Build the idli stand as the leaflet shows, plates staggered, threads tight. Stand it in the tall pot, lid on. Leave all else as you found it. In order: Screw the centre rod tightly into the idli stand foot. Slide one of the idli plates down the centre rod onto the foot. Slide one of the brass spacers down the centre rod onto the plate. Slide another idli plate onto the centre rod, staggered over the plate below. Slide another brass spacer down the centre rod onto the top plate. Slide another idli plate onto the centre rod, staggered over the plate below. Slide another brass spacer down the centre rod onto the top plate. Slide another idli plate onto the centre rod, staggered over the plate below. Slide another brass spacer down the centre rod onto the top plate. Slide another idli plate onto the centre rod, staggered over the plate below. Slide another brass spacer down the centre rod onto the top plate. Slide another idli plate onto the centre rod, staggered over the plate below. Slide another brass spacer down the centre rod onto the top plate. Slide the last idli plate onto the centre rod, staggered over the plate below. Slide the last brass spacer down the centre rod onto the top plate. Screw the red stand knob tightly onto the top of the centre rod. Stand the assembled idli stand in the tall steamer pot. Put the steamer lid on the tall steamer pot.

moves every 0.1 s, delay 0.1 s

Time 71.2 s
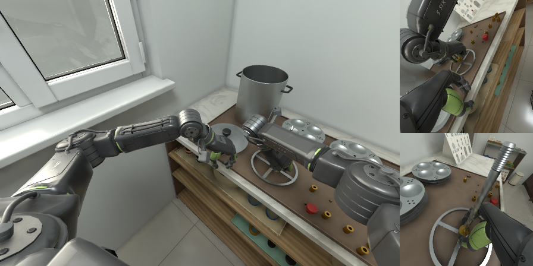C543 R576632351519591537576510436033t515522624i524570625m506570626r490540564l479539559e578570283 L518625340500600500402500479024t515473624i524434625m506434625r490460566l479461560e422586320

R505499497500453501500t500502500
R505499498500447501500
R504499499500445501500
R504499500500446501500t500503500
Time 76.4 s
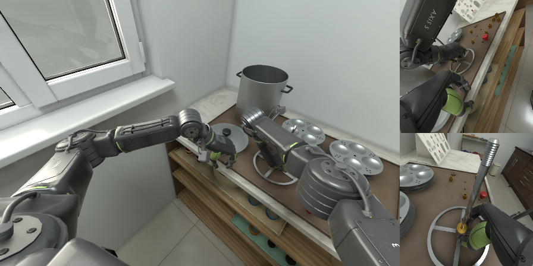C543 R576632351531591527549509413032t515523624i524571626m506570625r490541560l478540555e559572287 L518625340500600500402500479024t515473624i524434625m506434625r490460566l479461560e422586321

R502499496500485500500i500499500l501499504
R503499496500482501500l500500502
R503499497500477501500r500501501l500500501
R503499497500469500500r500501501
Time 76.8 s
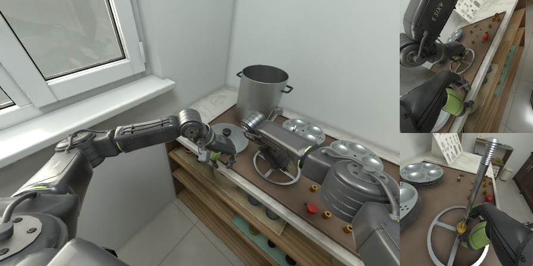C543 R576632351525591533565509425032t515523624i524570626m507570626r490539564l479539559e571572285 L518625340500600500402500479024t515473624i524434625m506434625r490460566l479461560e422586321

R503499497500463500500r500501501
R504499497500456501500
R504499498500449502500r500500501
R504500499500446501500
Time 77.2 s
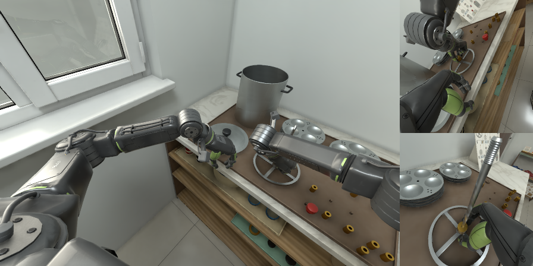C543 R576632351504591541595509471032t515523624i524570626m507570626r490540566l479539560e591568278 L518625340500600500402500479024t515473624i524434625m506434625r490460566l479461560e422586320

R503500500500445501500
R502499500500447501500
R501499501500450501500
R500499502500456502500i499498499e515489484
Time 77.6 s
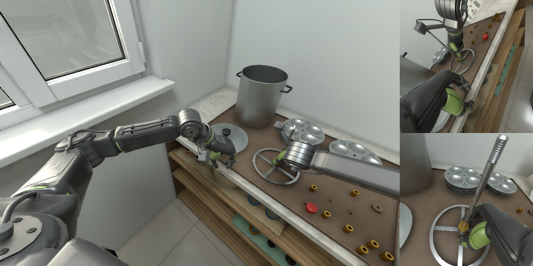C543 R577633351472591530586510550033t515523624i524572626m507570626r490540566l479539560e610562264 L518625341500600500402500479024t515473624i524434625m506434625r490460566l479461560e421586321

R498498502501467502500m500500499
R498498501501474501500i499497499
R498498501501476500500
R499498501501477500500t500501500i500499500m499500500
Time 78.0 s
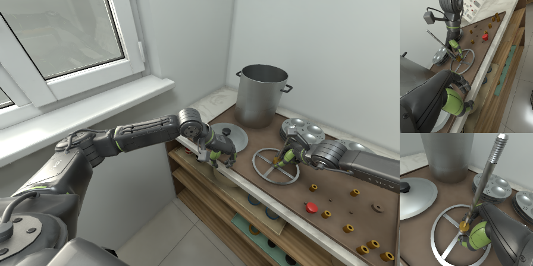C543 R576632351459591511548511587033t515523624i523572625m506571625r490540566l479539560e614558259 L518624341500600500402500479024t515473624i524434625m506434625r490460566l479461560e421585321

R499498501500477500500t500505500i500501500m499500500
R498499501500476500500m500500501
R498499501501477501500t500504500m501500500e495530501
R499499499501484501500t500504500
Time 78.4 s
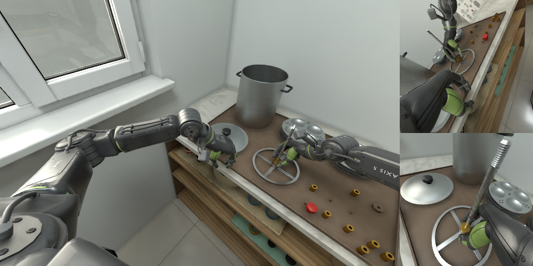C543 R576632351458591497515510598030t515527624i523572625m506572625r490540566l479539560e613561260 L518624341500600500402500479024t515473624i524434625m506434625r490460566l479461560e422585321

R500499498500494500500
R500499497500507499500t500503500
R500499497500519499500t500503500
R501499496500525499500t500503500e504481498
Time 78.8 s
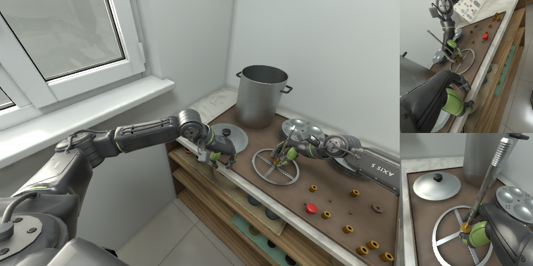C543 R576633351458591493506510599027t515530624i523572625m507572625r490540566l479539560e613566259 L518625340500600500402500479024t515473624i524434625m506434625r490460566l479461560e421586320

R500499496500525500500t500499500e502486499
R499500497500524500500t500504499i500498500m500497499r500500499l500500499
R499500497499524500500t501510497i500495499m499494498r500500497l500500497
R498499497500529500500t501511496i500494499m499493498l501500497
